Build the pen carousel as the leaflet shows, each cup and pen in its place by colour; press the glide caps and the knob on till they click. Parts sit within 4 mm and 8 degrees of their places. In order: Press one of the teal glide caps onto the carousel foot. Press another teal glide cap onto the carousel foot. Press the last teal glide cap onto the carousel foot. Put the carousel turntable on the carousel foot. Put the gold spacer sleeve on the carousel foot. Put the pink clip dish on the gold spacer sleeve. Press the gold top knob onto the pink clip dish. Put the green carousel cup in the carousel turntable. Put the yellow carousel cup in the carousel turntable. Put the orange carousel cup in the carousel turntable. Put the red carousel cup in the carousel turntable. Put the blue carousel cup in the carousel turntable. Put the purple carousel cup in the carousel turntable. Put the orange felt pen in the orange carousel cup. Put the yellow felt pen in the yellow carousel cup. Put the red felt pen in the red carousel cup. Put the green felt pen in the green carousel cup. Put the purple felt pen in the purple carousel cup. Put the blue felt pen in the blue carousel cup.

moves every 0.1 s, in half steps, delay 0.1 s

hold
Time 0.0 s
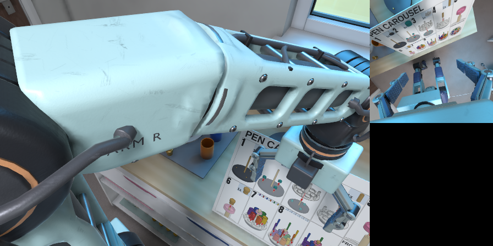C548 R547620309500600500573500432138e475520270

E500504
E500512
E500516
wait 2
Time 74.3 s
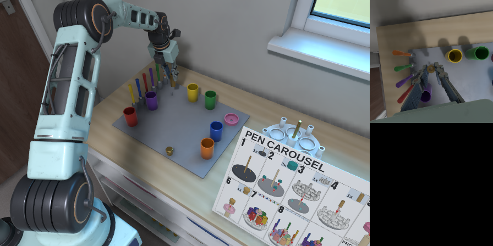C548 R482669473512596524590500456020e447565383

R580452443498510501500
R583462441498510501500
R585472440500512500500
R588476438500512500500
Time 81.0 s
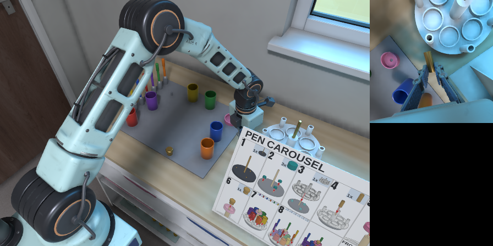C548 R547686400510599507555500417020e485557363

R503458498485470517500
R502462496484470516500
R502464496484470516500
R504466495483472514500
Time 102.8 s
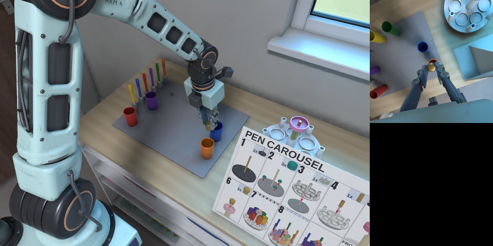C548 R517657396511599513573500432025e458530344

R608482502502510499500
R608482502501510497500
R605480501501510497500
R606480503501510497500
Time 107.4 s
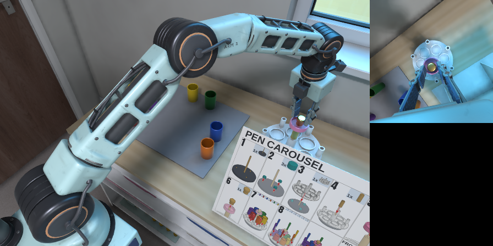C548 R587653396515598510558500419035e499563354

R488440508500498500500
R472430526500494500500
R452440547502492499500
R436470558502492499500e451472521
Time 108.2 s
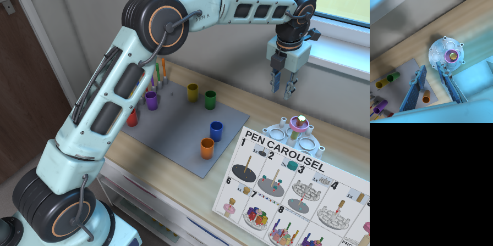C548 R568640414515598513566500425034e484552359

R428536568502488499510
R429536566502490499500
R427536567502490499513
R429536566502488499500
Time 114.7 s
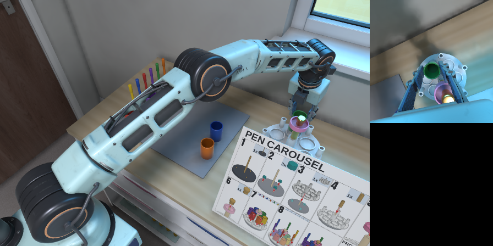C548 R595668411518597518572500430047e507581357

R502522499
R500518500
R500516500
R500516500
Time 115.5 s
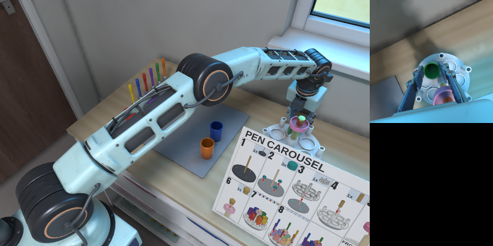C548 R595675411518597518572500430047e508584358

hold
R500500500500500500510
R500500500500500500507
hold
hold
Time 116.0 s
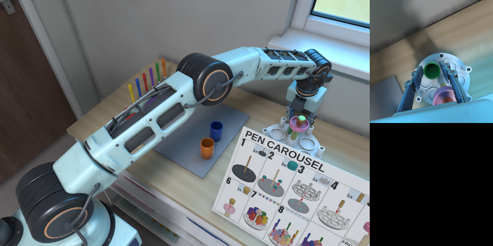C548 R595675411518597518572500430054e508584358

R500484500
R500458500
R495430503
R485410510
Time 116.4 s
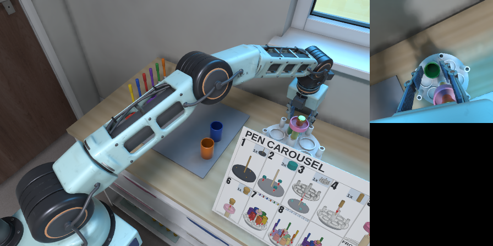C548 R595671411518597519572500430054e508582357

R464410522502498499500
R440426536502496499500
R423456547500496500500
R415482556502496499500
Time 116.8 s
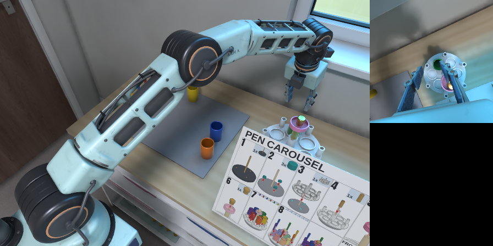C548 R588653416519596520573500431054e500569358

R410502559502494499500
R408514558502494499500
R412524555502494499500
R412526555
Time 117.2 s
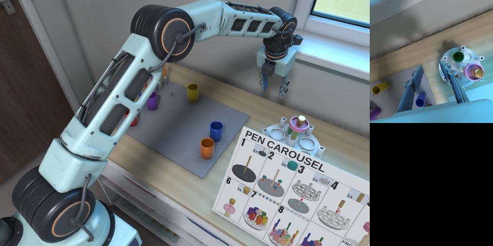C548 R568652428519596522575500434054e488560362

R411526558502496499503e450492529
R411528558502494499500e450496529
R412528555502494499500e452498525
R413526554502494499500e455500523
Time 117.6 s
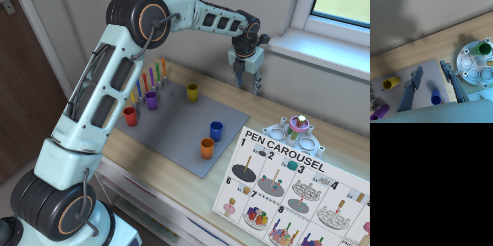C548 R549658441519595524578500437057e477557368

R410528556503494501500e455504526
R412528555502496499500e455508526
R412528555502496499500e455512526
R409526558502494499500
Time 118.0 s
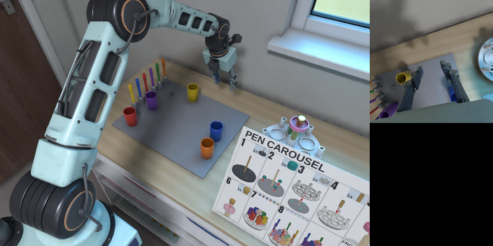C548 R530664452520595525580500440057e467558374

R415526556502496499500
R413528557503496501500
R423524550
R443516537502498499500
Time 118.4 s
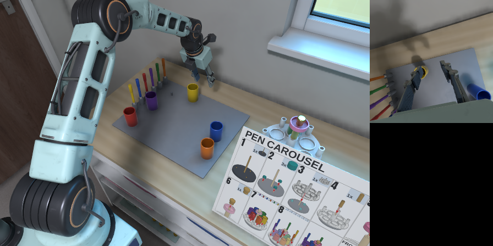C548 R511670465519594527582500442057e457562380

R464510522
hold
hold
hold
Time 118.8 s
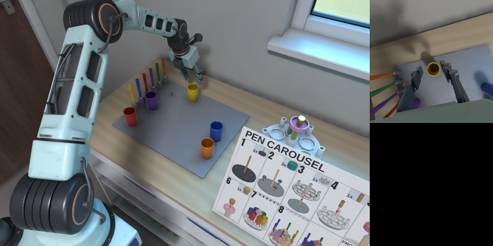C548 R502673470520594528582500443057e452565383

R500500500
R500514500
R500540500
R500552500
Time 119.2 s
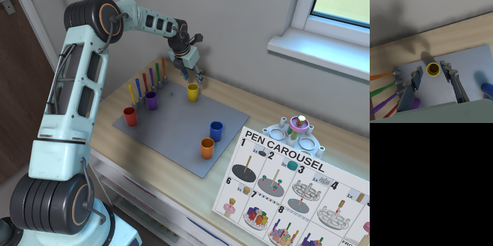C548 R502674470520594528582500443057e452565383

R500544500
R499524498500500500486
R499512498
hold
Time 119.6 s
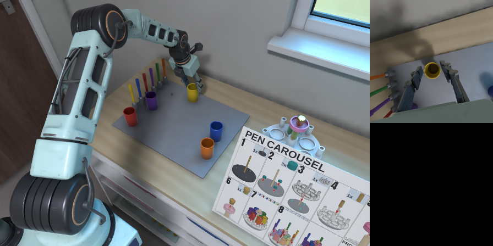C548 R502683470520594528582500443054e453570385

R500502500
hold
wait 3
R500474500
R500444500500502500500
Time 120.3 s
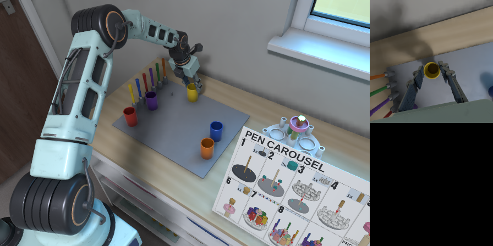C548 R502683470520594528582500443046e453570385

R500412500500506500500
R502398499500510500500
R505388497500512500500
R508390490500512500500
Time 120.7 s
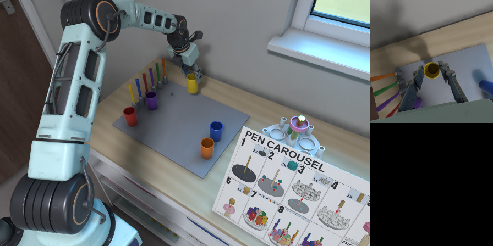C548 R502667470521594527580500440046e451562381

R513394479500512500500
R517398469500514500500e486456469
R527406455500514500500
R534416443500514500500
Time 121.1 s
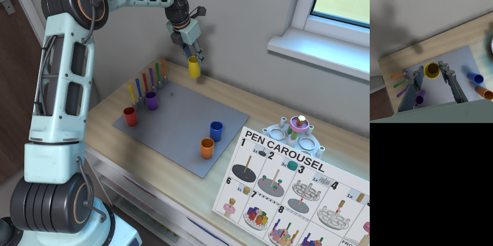C548 R505644466523594526574500433046e448552374

R543430432498516501500
R546442422498516501500
R551456415500516500500
R553466411499516498500
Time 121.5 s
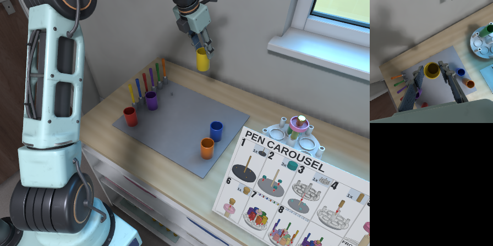C548 R513628451525594523566501425046e448542364

R555474414497516499500
R562476414498518501500
R567478418498518501500
R572478422500518500500
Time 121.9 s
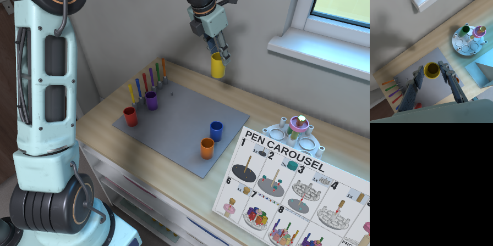C548 R526621432528594520556500417046e450535354

R577478428499518498500
R583476434499518498500e525502498
R589476442500518500500e532510507
R592478450500518500500
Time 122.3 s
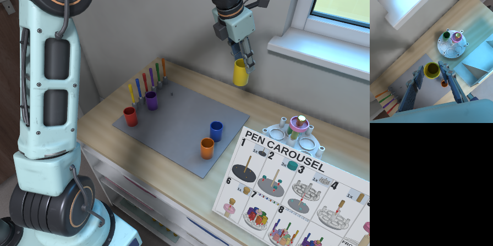C548 R545615415531594515543500410046e457534351

R599478457499518498500
R599476464499516498500
R605478470499516498500
R604484475502518499500
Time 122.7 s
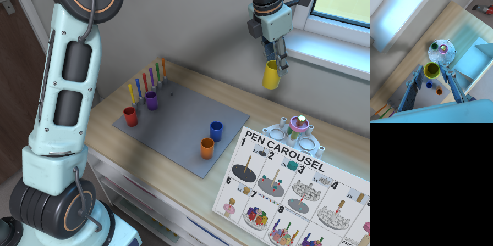C548 R563611406532594511532500405046e466538354

R605494480502518499500
R605506480501516497500
R600530480501516497500
R590552482501514497500
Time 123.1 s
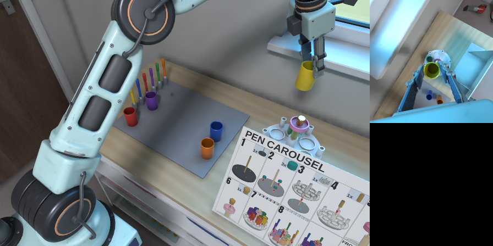C548 R586610401533594506520500402046e485551357

R571574488502514499500
R552592491502514499500
R529600497501514497500
R514606500499514498500
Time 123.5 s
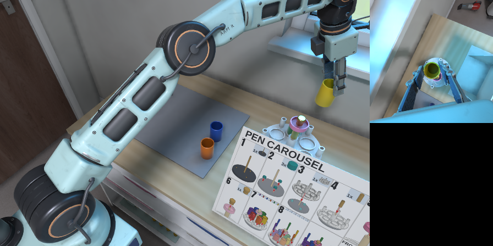C548 R602625398533594503509500400046e500567357

R504606499499512498500
R502608499502512499500
R498606501502512499500e498536526
R498602501500510500500e501544523
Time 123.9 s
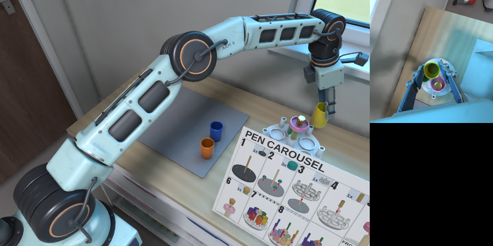C548 R604648397534594499499500400046e500574362

R500584500500506500500e505540518
R500558500500504500500e504528509
R500530500
R498508501500502500500
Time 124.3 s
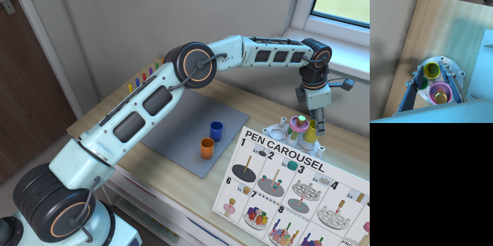C548 R603667397534594497493500400046e501582365

hold
R500498500
hold
R502510499
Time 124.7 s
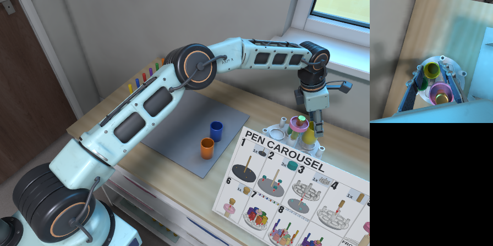C548 R603668398534594497492500400046e501583366

R503518501
R503522501
R502518499
R500516500
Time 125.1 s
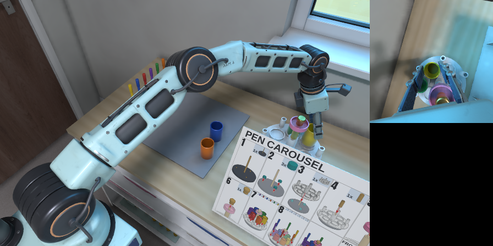C548 R604671398534594497492500400046e502585366

R500514500
R500512500
R500510500
R500506500
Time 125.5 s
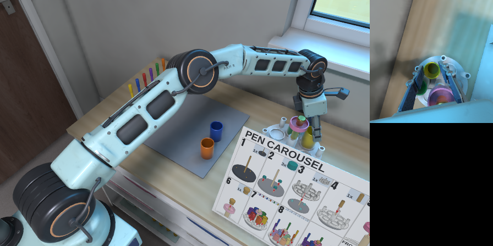C548 R604674397534594497492500400046e502586366

hold
hold
R498500501500500500510
R500500500500500500507
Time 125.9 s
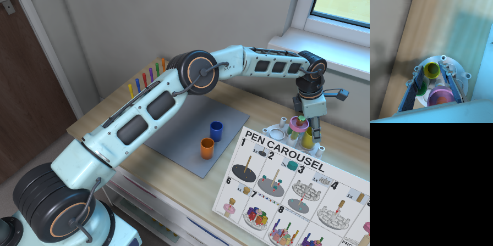C548 R604675397534594497492500400046e502587366

R500500500
hold
R500496500
R500474500
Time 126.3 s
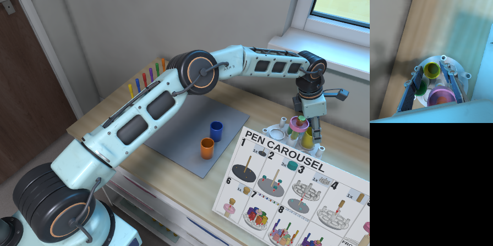C548 R604675397534594497492500400054e502587366

R500446500500498500500
R494420502500492500500
R489402502500486500500
R473398504499482503500
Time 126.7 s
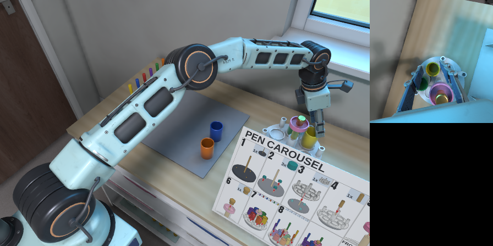C548 R604665398534594498494500400054e501581365

R455408509499482503500
R432432515499480503500
R414458520499478503500
R403490520498476504500e426432502
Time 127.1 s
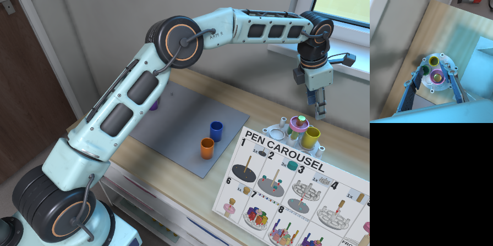C548 R594645400533594503509500400054e492564363

R398512521498476504500e431444501
R398524517498476504500e438450494
R399528511498474504503e444452485
R399528504498474504500e450454481
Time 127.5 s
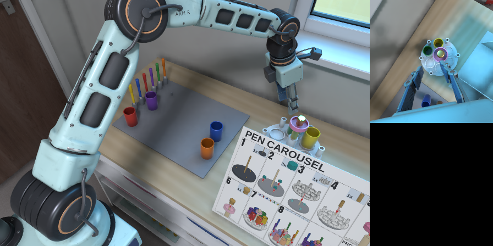C548 R573646404530595508527500404054e477550362

R400530498498474504504e454458476
R401530493501474504500e461460471
R401528485499476506500e463462467
R398528478498476504500
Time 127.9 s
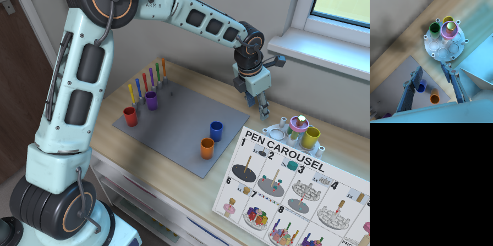C548 R548653403526596514547500412058e464539355

R402530473498476504500
R403532472498478504500
R408536471498480504500
R413548472498480504500
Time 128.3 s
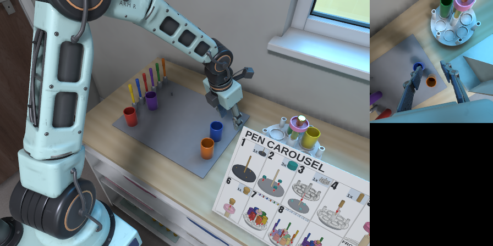C548 R529659398522596517560500420058e459533349

R425556476498482501500
R450556483498488501500
R474546491499492503500
R492528496
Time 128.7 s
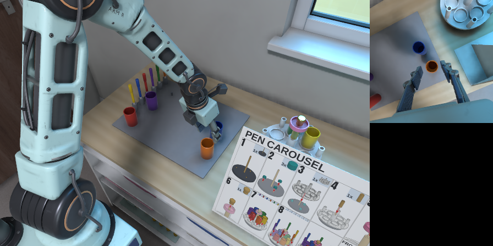C548 R513670393520596519570500429058e459532347

hold
hold
hold
hold
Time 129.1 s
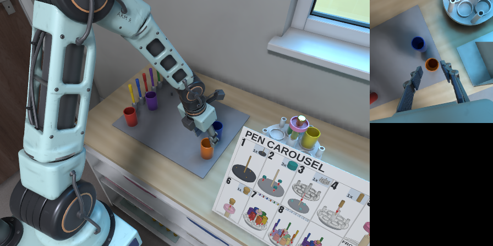C548 R512673393518597519571500430058e462533348

hold
R501524502
R501548502
R501548502
R501532502500500500485
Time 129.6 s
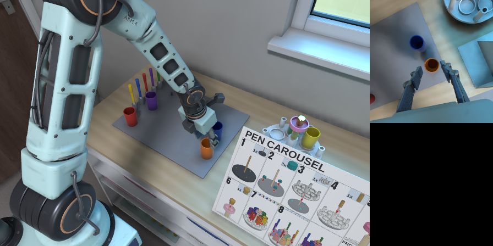C548 R512679393518597519571500430058e465536350

R500518500
R500508500
hold
R500500500
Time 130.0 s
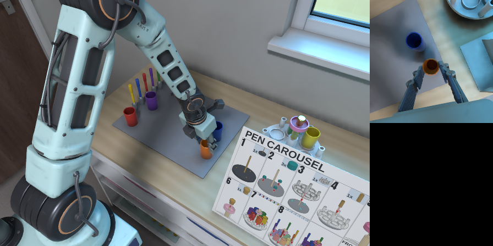C548 R512683393518597518571500430046e468538352

hold
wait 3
R500474500
R500442500500498500500
R502416499500494500500
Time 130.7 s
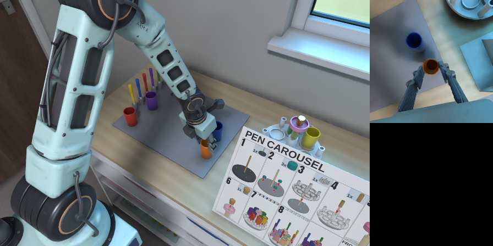C548 R512681393518597519571500430046e467537351

R504402499500492500500
R511396498498490501500
R519392496497490499500
R533398495499490498500
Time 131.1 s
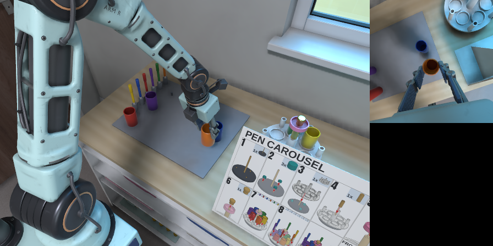C548 R513661393517597520575501434046e457528340

R544404494500488500500
R558412492500486500500
R568420493500486500500
R576428491500488500500
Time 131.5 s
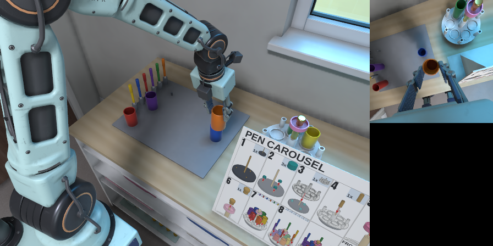C548 R522640391515597521581500441046e454524330

R585436490500488500500
R591448489499486498500
R594456489499486498500e545520527
R596460488502486499500e554526529
